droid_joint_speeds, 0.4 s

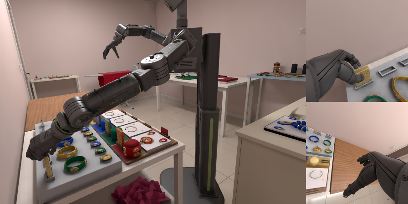R joints 127 47 -113 112 81 -69 67, 531 -164 375, 0 0 -100, 100 0 0, 81, tips 13 -10 103, 18 89 104, 3 90 105, -11 90 102, -24 88 86. L joints 49 59 -58 35 120 -31 -11, 584 607 87, 32 -35 -88, -82 -57 -7, 24, tips 13 -21 104, 20 -57 105, 6 -58 105, -9 -34 55, -18 -33 50. Torso joints 812. Base. Camera 212 1087 378, 3 -96 -27, -100 -2 -5

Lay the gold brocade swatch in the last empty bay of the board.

[0.00, 0.00, 0.00, 0.00, 0.00, 0.00, 0.00, 0.00, 0.000, 0.000, 0.000, 0.000, 0.000, 0.000, 0.000, 0.000, 0.000, 0.000, 0.000, 0.000, 0.000, 0.000, 0.000, -0.02, -0.05, 0.04, -0.07, 0.02, 0.00, -0.06, 0.86, 0.000, -0.011, 0.000, 0.000, 0.018, 0.000, 0.000, 0.017, 0.000, 0.000, 0.000, 0.000, 0.000, 0.000, 0.000, 0.000, 0.000, 0.000, 0.000]
